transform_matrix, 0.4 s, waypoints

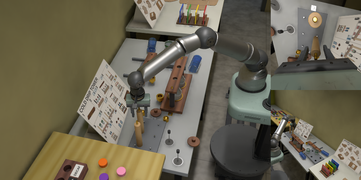R 550 418 147, 0 0 -100, 97 26 0, 52. Camera 178 1348 1217, 28 -69 -67, -95 -30 -8
matrix: -0.257 0.966 0.005 0.550 0.966 0.257 -0.002 0.418 -0.003 0.004 -1.000 0.147; gripper: 0.052

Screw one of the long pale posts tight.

matrix: -0.257 0.966 0.005 0.550 0.967 0.257 -0.002 0.418 -0.003 0.004 -1.000 0.147; gripper: 0.000
